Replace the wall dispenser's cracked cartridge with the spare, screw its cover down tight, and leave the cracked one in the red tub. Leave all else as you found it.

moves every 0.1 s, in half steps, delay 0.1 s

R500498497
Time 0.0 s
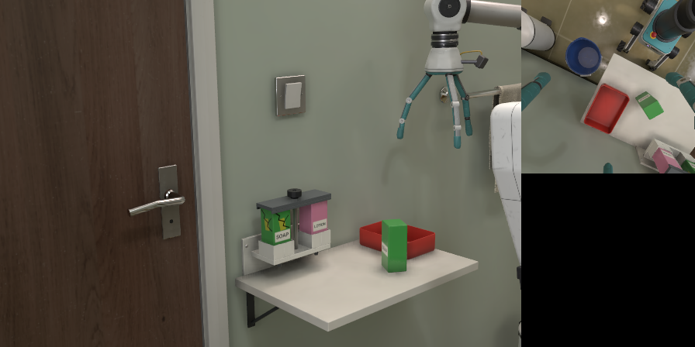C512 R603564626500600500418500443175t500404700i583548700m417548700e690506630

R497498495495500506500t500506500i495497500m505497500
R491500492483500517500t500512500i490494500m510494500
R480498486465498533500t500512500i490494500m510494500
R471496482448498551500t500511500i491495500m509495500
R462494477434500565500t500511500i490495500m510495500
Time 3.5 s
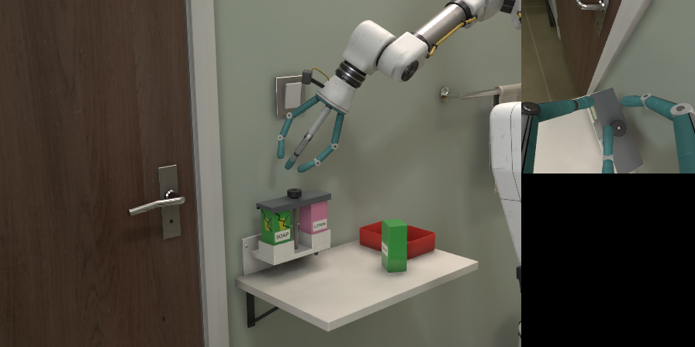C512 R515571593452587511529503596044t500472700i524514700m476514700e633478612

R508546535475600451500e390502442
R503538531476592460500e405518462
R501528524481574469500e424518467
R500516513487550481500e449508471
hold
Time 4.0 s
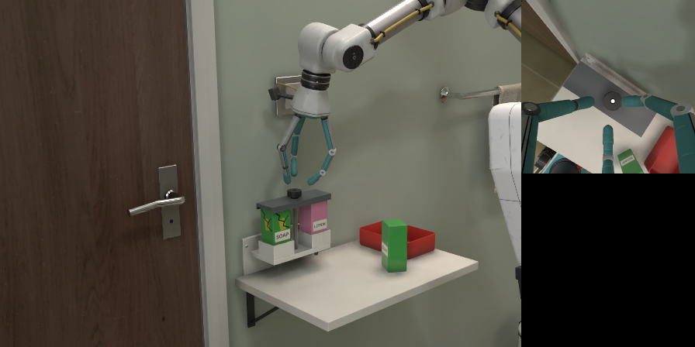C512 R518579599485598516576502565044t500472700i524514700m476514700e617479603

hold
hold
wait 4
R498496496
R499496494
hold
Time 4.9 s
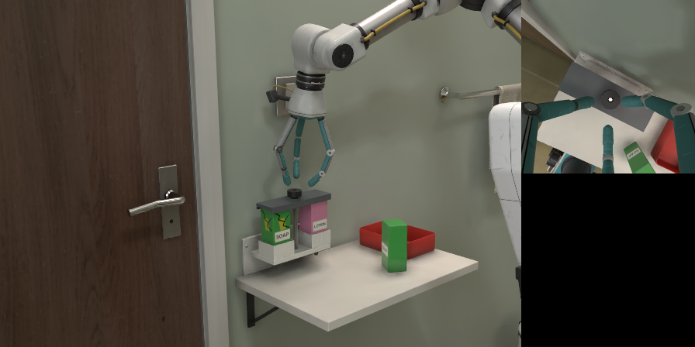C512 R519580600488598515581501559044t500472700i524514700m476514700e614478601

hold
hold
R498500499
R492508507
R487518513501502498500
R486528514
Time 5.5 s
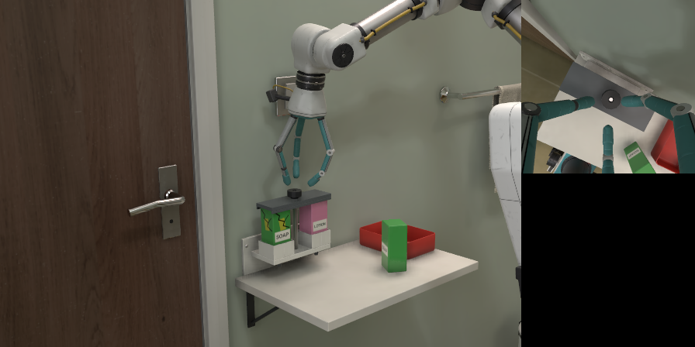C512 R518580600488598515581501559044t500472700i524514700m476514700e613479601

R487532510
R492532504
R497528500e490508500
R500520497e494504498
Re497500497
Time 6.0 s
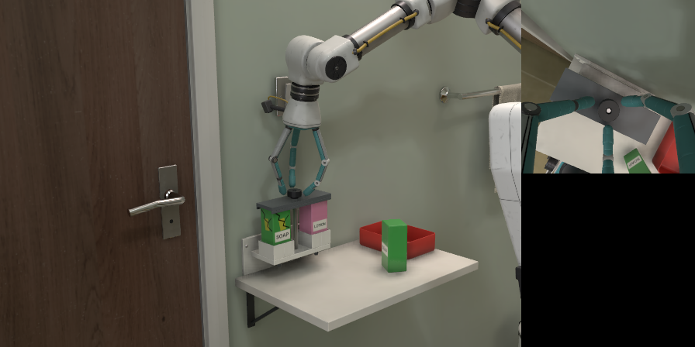C512 R516587602489598515581500558044t500472700i524514700m476514700e610482601

hold
R500500497
hold
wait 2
Rt500503500i497498500m503499500
Rt500509500i495497500m505498500
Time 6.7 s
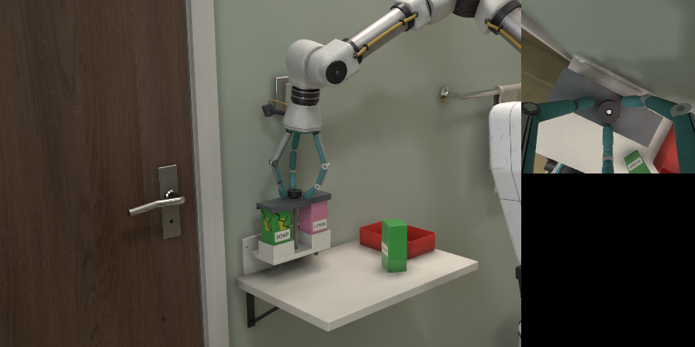C512 R516588602489598515581500558044t500472700i524514700m476514700e609482601

Rt500505500i495497500
Rt500505500i495497500m504497500
Rt500504500i495497500m504497500
R500498497500498500500t500505498i493496497m506496498
R500498497501490498500t500513495i483490493m516491494
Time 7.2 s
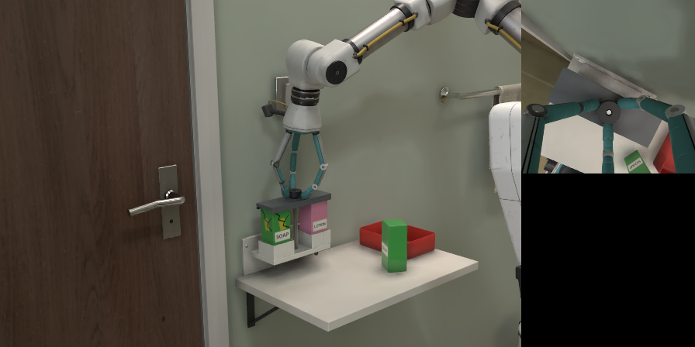C512 R516588602489598515581500558030t500480700i519511700m481511700e609482601

R500498497503480497500t500519493i476486489m523487490
R500496497504466495500i476486490m523488491
R500496497505454494500
R501496498508438491500i476485490m524490491e504518521
R501496498509424489500
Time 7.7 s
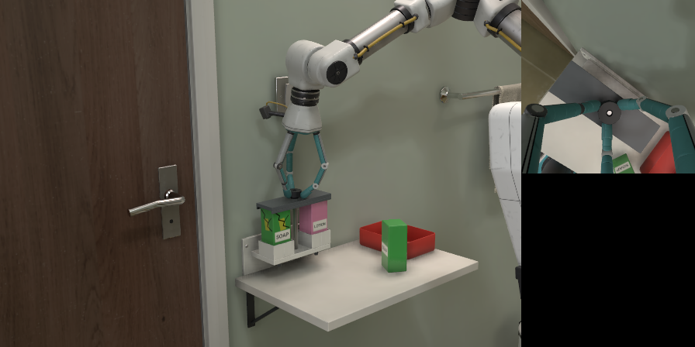C512 R516588602489598515564496577026t500482698i517511699m482508699e610484604

R500496497511404486500
R500496497514386483500t500519493i474482488m528489489e504532534
R501496498517374483500t500516495i477483490m525491491
R501496498518370481500
R500496497516368480500t500518494i474481488m529490488e500534528
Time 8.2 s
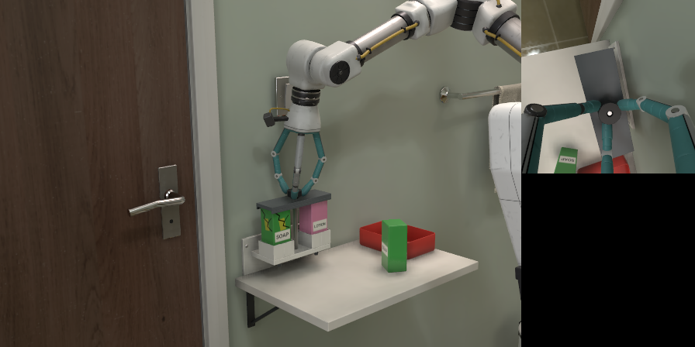C512 R516588602488598515490484598026t500483698i517511699m482509699e611490611

R498496499518368478500t500521493i471479486m533488486
R498496499518368478500t500523492i468477484m536486484
R498498499518368481500e498534524
R498498499518366481500m537487483
R497498497518366481500e498530519
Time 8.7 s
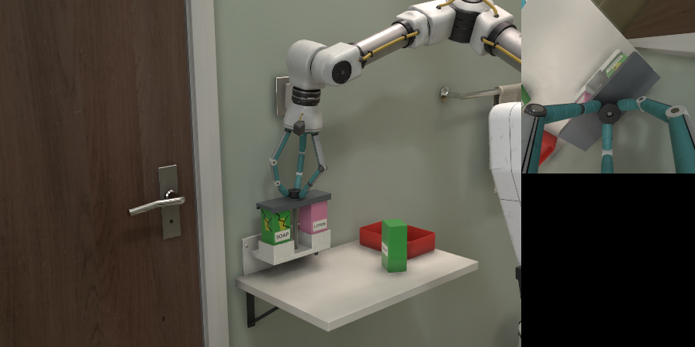C512 R517588602488598514418482555025t500483698i517511699m482509699e612496616

R497498497518366478500
R495498496518368478500e497526513
R495498496519368480500i470478486m538488483
R497498495518368481500e498522512
R497498495518366481500
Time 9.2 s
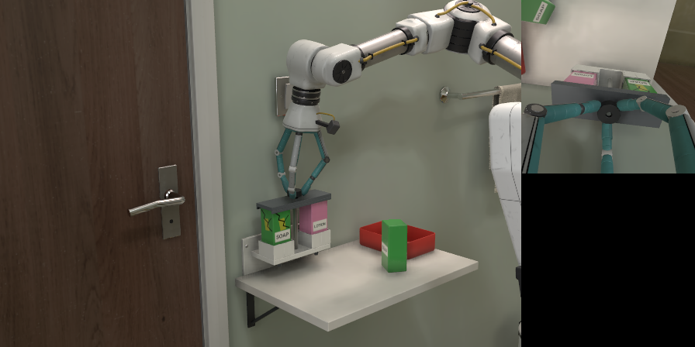C512 R517588603488598514411496455025t500482698i517509698m482509700e612503620

R497498495518366481500e497522510
R498498493518366481500i468484487
R499498492518368481500i466488487m534483483e497518507
R501498493519368480500t500524491i464491487m532481483
R501498493519366480500
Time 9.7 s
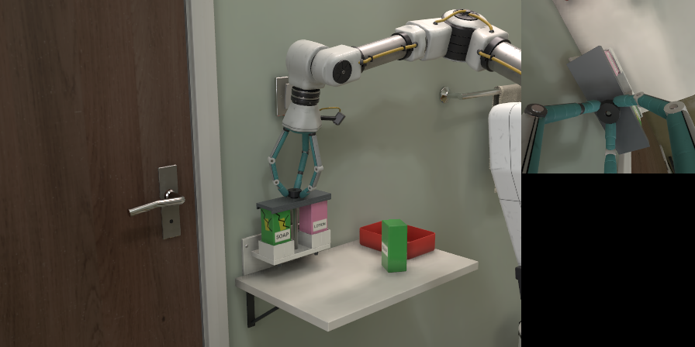C512 R516588603488598515485513402025t500482698i519504697m485512699e611507622

R501498493518366481500i464491487m532481484e497518507
R501498493516366480500
R501496493516366480500
R499498494518374481500i465490487e499518507
R499498494513408487500
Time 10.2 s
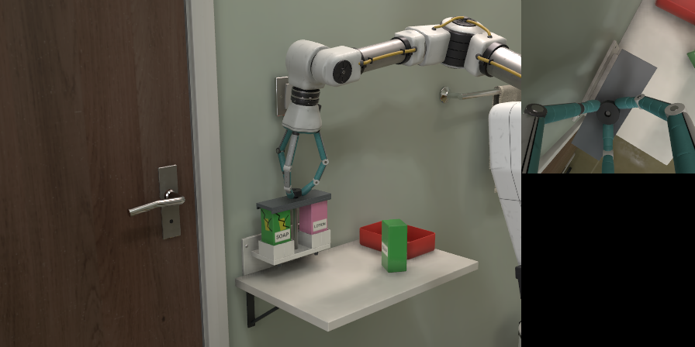C512 R516588603489598514572518433025t500482698i518507698m483509698e611511624

hold
hold
Ri464490486
hold
hold
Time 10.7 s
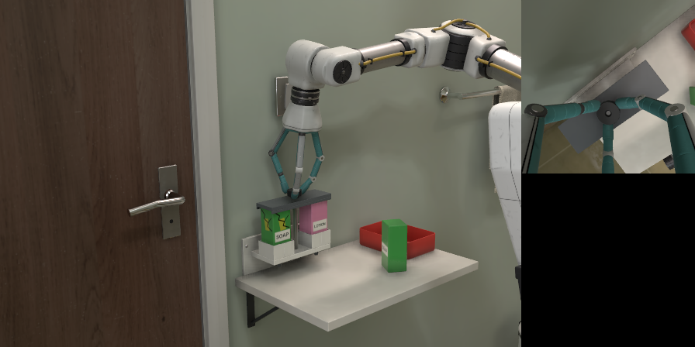C512 R516588603488598514585517451025t500482698i518508698m483509698e611512624

R502496494t500512496i481495494m518491494
R501496493502504501500t500499500i500499500m500500501
R501496493499524504500i501500500
R499496494497550507500t500499500i501501500m499501500e498488493
R501498496491584514500t500499500i501502500m499501500
R500498497487608516500t500499500i501502500m498501500
R501498496485624519500t500497500i502502500m497501500e504486495
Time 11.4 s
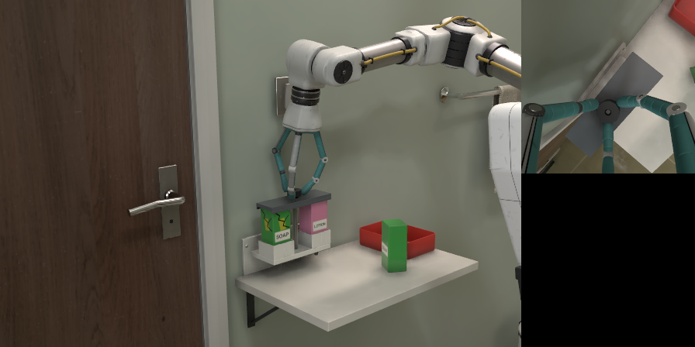C512 R516588602488598515559519421032t500478699i521509699m481511698e611510623

R500498497484630520500t500498499m498501499
R500498497485632521500e500478490
R500498497484632520500t500499500i500502500m499501501
R500498497484632520500t500498501i500502500m498501501
R500498497484634520500i501502500m498501501e498484490
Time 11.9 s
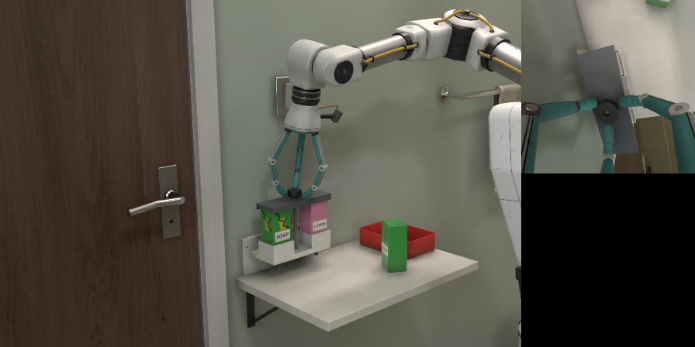C512 R516588602488598515469511405038t500475699i523512699m478512699e611506622

R500498497484634520500m499501501
R500498497484634520500t500499500i500501500e499480489
R500498497484632520500
R498498499484632520500e500474484
R500498497484632520500
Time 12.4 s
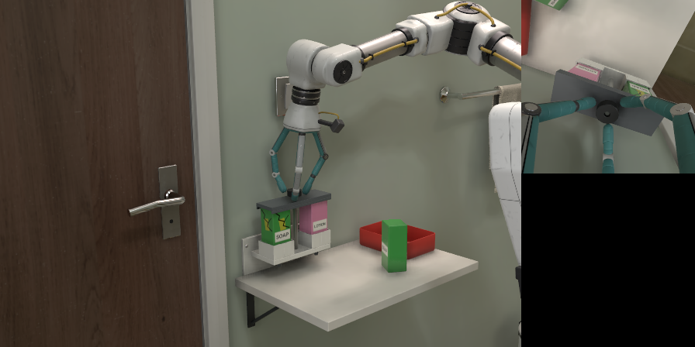C512 R516588602488598515405493471041t500473699i523513699m477513700e611502619

R500498497484632520500
R500498497484632520500e500476484
R500498497484632520500
R500498497485632519500e498470477
R500498497485632519500
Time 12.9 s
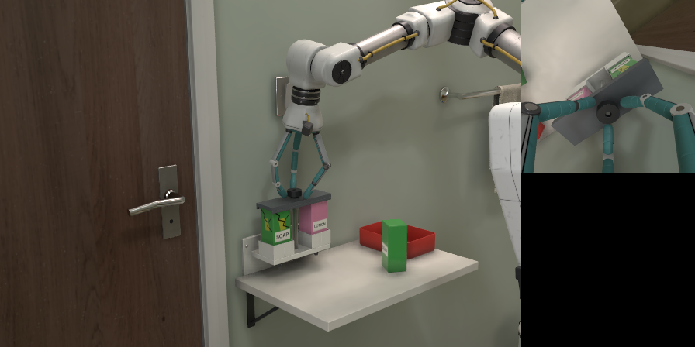C512 R516588602488598515423482560041t500473699i523513699m477513700e611496615

R500498497486634520500
R498498496485634521500e497470475
R500498497485632521500
R500498497485632521500e498466468
R500498497484632520500
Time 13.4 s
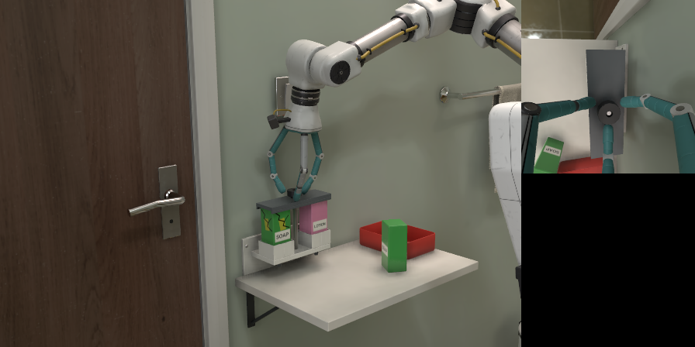C512 R516588602488598515507486599040t500473699i523513699m477513700e611489610

R500498497484632520500e495466462
R500496497485620519500
R501498496489608517500e489456444
R501498496490590512500e478436400
R500498497494560511500e477444404
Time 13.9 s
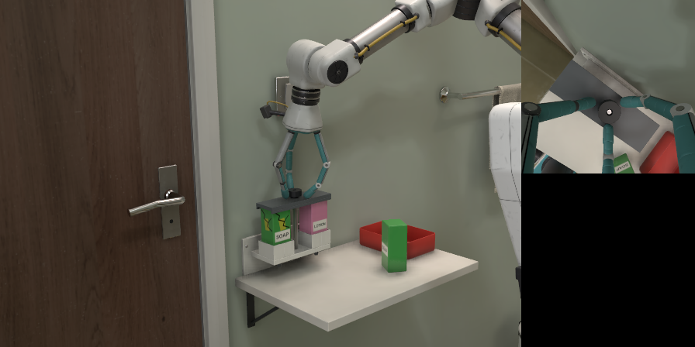C512 R517588602489598515579500561040t500473699i523513699m478514699e609480599

R497496497498532506500m498500500
hold
Rm499500500
hold
hold
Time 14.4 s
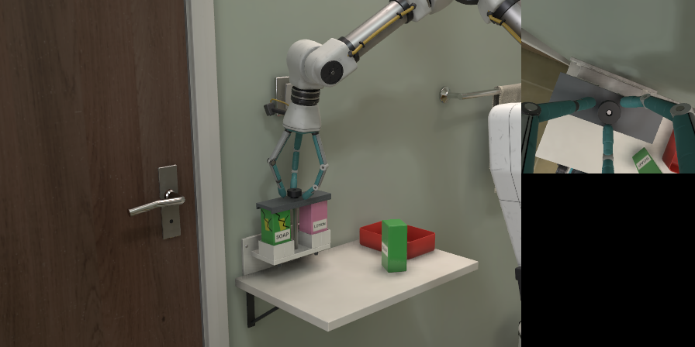C512 R516587602488598515587503549041t500473699i523513699m476513699e608476591

Rm501500500
Rt500504500i496498500m504498500
hold
R501498496500496500500t500504500i496498500m504497500
R501498496503476497500t500504500i496498500m504497500
R500498497506450492500i500500501m504498500
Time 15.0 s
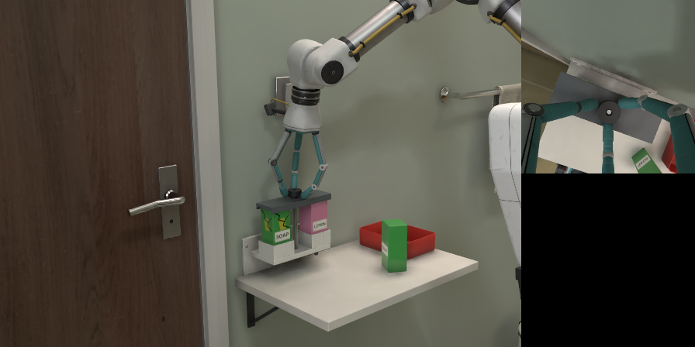C512 R516587602488598515586503551032t500478699i520511699m481511699e608475591

R501498498511416486500t500499500i499499499m502500499e504524542
R501498498514392483500t500504498i492494497m508496497
R500498497515376481500t500507498i488492496m512494496e507536555
R500498497514370480500t500509498i487491496m513493496
R498498496516368480500i487491495m514494495e505540551
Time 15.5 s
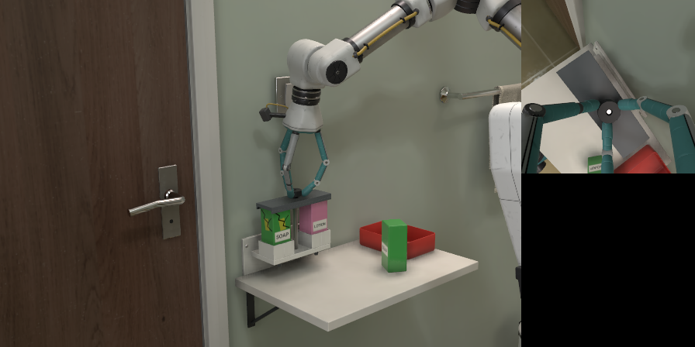C512 R517587602488598515528489595027t500481698i517512699m483508699e610481601

R498498496516368480500i487490495
R500498497516368480500t500508498m515494495e503538541
R498498496516368480500i488489495
R500498497516366480500t500509497i487488495m518493494e502538535
R500498497516366480500t500507498i490489496m516494495
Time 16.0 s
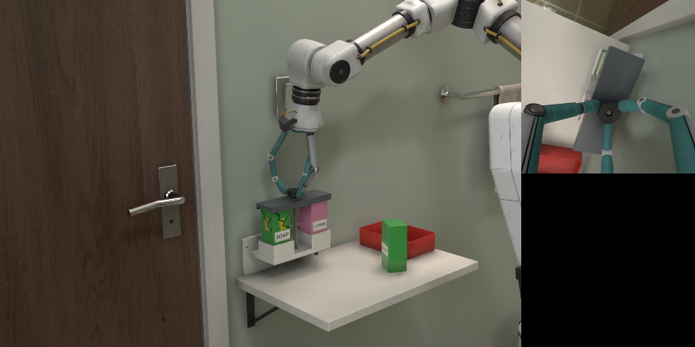C512 R516587602488598515438481576026t500481698i516512699m482509699e611489610

R498498496518366478500e499534527
R498498496518368478500t500509498i488488495m519493493
R498498496518368478500t500508498i490488496m518494493e498534524
R498498496516368480500i491489497m517495494
R501498496516368480500t500510497i490488496m520494492e501530521
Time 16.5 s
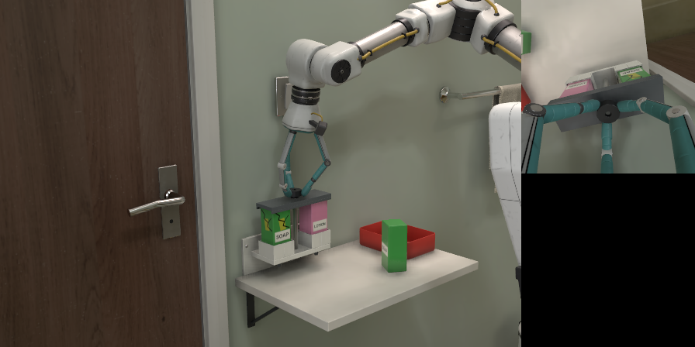C512 R516587602488598515401488500026t500481698i515511698m482508700e611495615

R501498496516368480500t500512497i488488496m522493492
R501498496518366481500t500514496i486487495m524491490e497526516
R501498496518366481500
R501498496518366481500e497524513
R500500497519368480500i488488496m524492490
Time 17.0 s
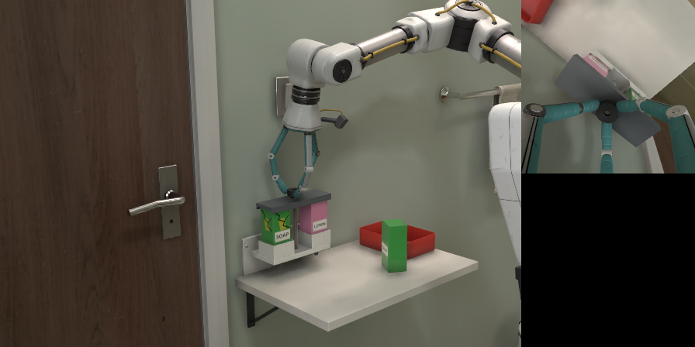C512 R516587602488598514450506414025t500480699i515510697m482508699e612502620

R500498497519368480500e497522510
R500498497519368480500
R501498498518368481500t499516495m522493492e498522512
R501498498518368481500
R501498498518368481500e500520510
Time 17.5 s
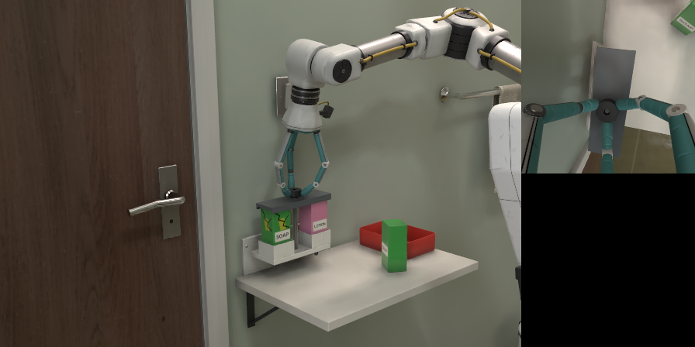C512 R516587602488598514541518411026t500479699i517508697m484508698e611506622

R501498498518374481500
R501500498513408487500t499516494i484491496m519492493
hold
R500498500504480498500i482491495m517491494
hold
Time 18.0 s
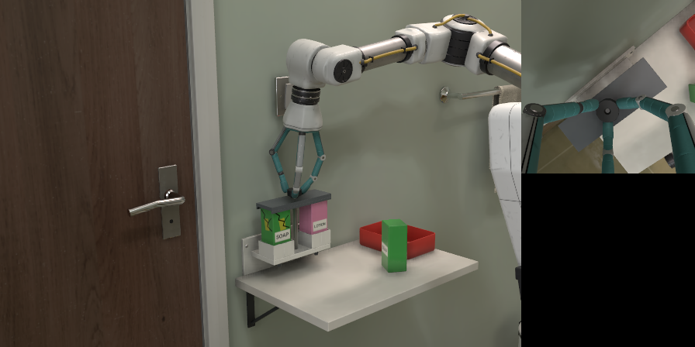C512 R516587602488598515585517451026t500479699i518509698m485508698e611509623

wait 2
Rt500508498i491495498m509495498
R498498499502506501500t500500501i500500501m501500500
R498498499499526504500t500499500i501500500m499500500e498494496
R498500499495552509500t500499500i501501500m499501500
R500500497491584514500t500498499i502501499m499501500e502486494
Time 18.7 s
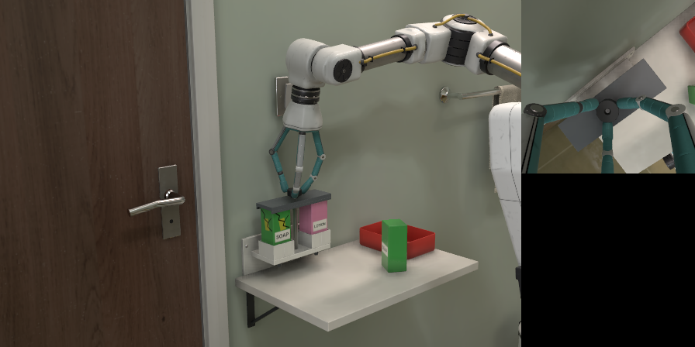C512 R516587602489598515582518445029t500478700i519509699m483509698e611508623

R500500497488608518500t500497500i502502500m498500500
R500498497485624519500t500497500i502502500m498500500e500480490
R500498497484630520500i501501500
R500496497484632520500
R498498496485632521500m499500500e502478488
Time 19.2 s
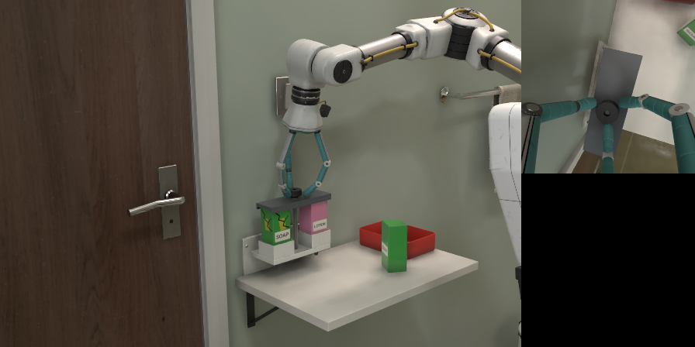C512 R516587602488598515525518405035t500474699i521511699m480511698e611505621

R498498496484632520500i501501501m498501501
R498498496484632520500t500499500m497502501
R501498496484632520500i501502501e500478487
R500498497484632520500i501501500
R500498497484632520500m499501500e500472482
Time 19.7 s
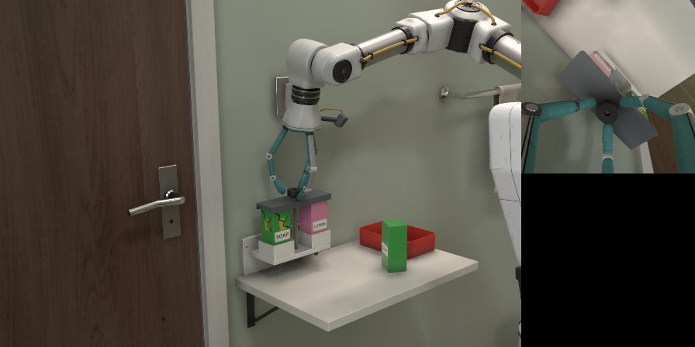C512 R516587602488598515429502430039t500473699i523513700m478512699e612499618

R500498497484632520500
R500498497484634520500e498470477
R500498497485634521500
R500498497486634520500
R500498497484632520500e496472476
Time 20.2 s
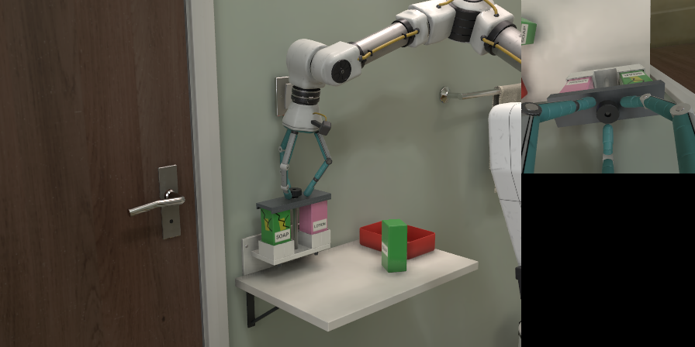C512 R516587602488598515403485518041t500473699i523513699m477513699e611493614

R500498497484632520500
R500498497484632520500
R500498497485632521500e495468468
R500498497485632521500
R500498497485632521500e493464458
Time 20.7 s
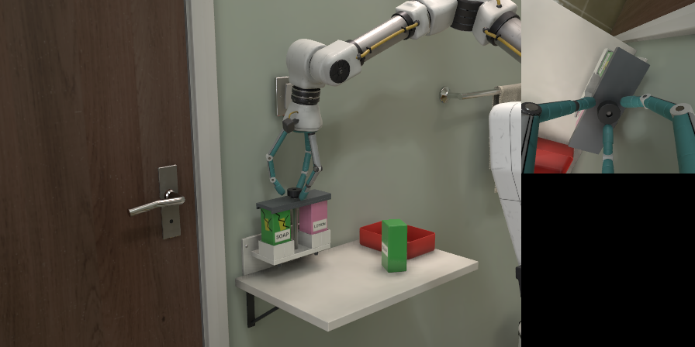C512 R516587602488598515460481590041t500473699i523513699m477513699e611486607

R500498497484632520500
R500498497484632520500e489466453
R500498497484632520500
R500496497484632520500e486466445
R500498497485626519500
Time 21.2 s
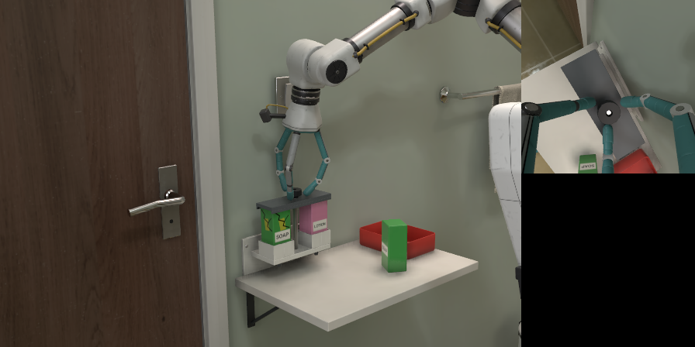C512 R516587602488598515552493585041t500473699i523513699m477513699e609479597

R500498497491592514500
R500498497
hold
R501498498499504502500
hold
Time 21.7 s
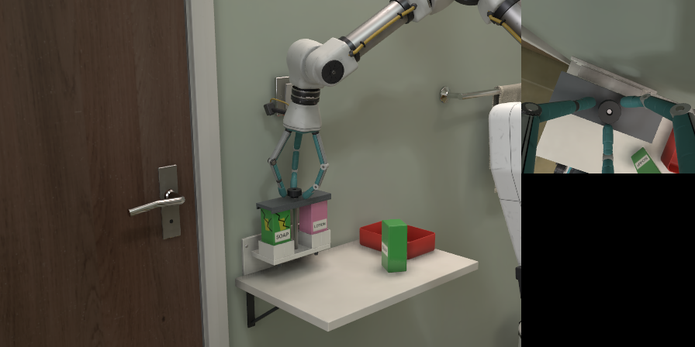C512 R516587602488598516586502550041t500473699i523513699m477513699e608476592

R500498497500500500500
R500498497t500505500i496498500m504498500
hold
Rt500505500i496498500m504498500e497500497
Rt500504500i496498500m504498500
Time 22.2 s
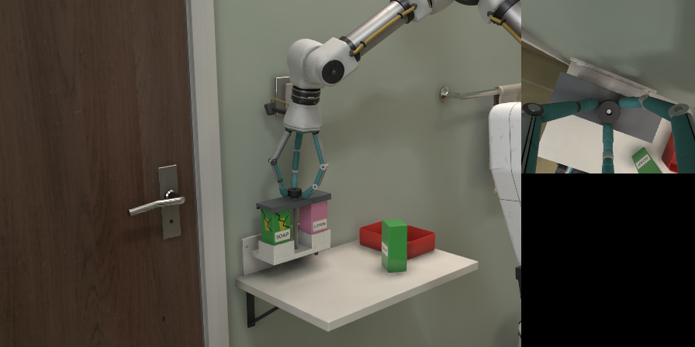C512 R516587602488598515587503550033t500478699i520511699m480511699e608476592

R500496497501486498500t500501500i498499500m501500500
R500498497505464494500t500506498i492495497m508496498
R500498497509432489500t500511497i486492495m513492496
R500498497513404484500t500511496m514492495e507528545
R500498497514382483500i487491496m513494496
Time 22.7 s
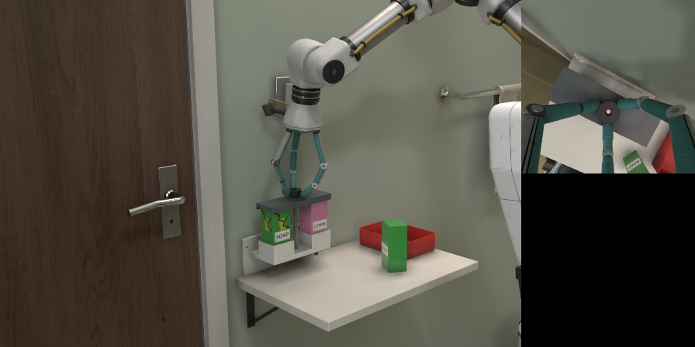C512 R516587602488598515572498569027t500481699i517511699m483509699e609478596

R500498497515372481500i488490495m513494495e508538553
R500498497516370480500t500509498
R500498497516368480500m514494495e505540548
R500498497516368480500
R500498497516368480500e503538541
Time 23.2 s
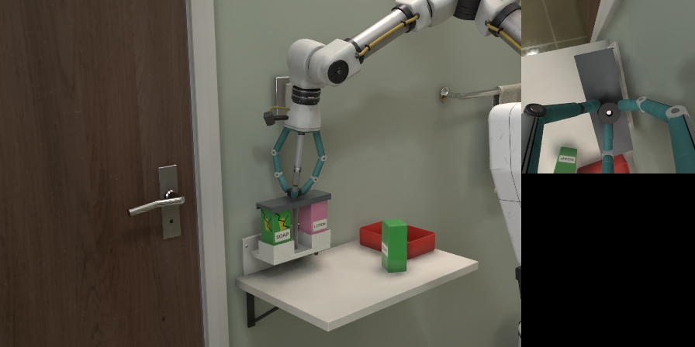C512 R516587602488598515490484598026t500482698i517512699m482510699e611485606

R500498497516368480500
R500498497518368478500e500536531
R500498497518366478500
R500498497518366478500i489488496m517493494e499536527
R500498497516368480500t500508498i490488496m516494494
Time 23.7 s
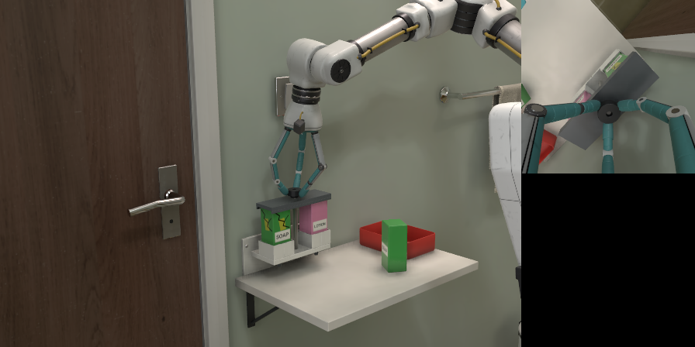C512 R516587602488598515418482554026t500482698i516512698m482510699e611491612

R498500496516368480500e500532523
R498500496516368480500
R500500497518366481500t500510497m517493493e499526517
R500500497518366481500t500512497i488488496m519492493
R500500497518368481500t500514496i487488496m521492492
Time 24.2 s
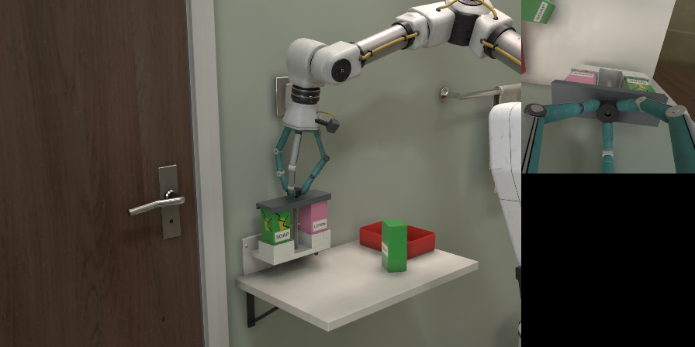C512 R516587602488598514411496454026t500481699i516510698m482509699e612499618

R500500497519368480500t500515495i486487495m522491491e496528515
R500500497518368478500
R500498497518366478500e497522510
R500500497516366480500
R500498497518368481500e501520511
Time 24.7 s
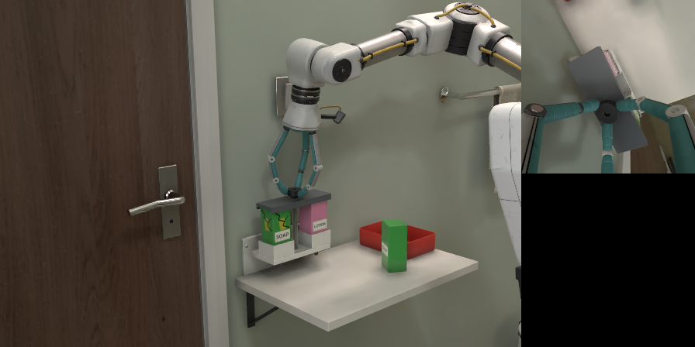C512 R516587602489598514476511404025t500480699i516509697m483509699e611504620

R500498497518368481500
R500498497518368481500e497518507
R500498497518366481500i486489496m520493493
R500498497515390484500t500511497i491494498m512496497
R501500498510430490500i489494498m511495497
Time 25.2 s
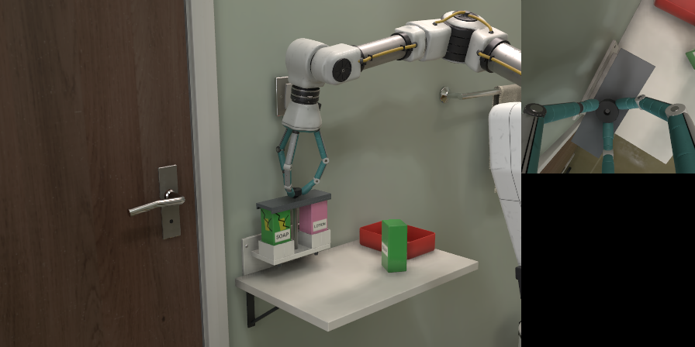C512 R516587602489598515572518433026t500480699i518508698m485509697e611509623

Rt500513496i487494497m511494497
Rt500515495i485492495m513492496
Rt500517494i483491494m515491495
Ri483490494m517491494
Rt500513496i487493496m513493496
R498498499t500504499i496498499m504498499
R498498499500504503500t500499500i501500500m499500500
R498498499499524504500t500499500i501501500m499501500e501496498
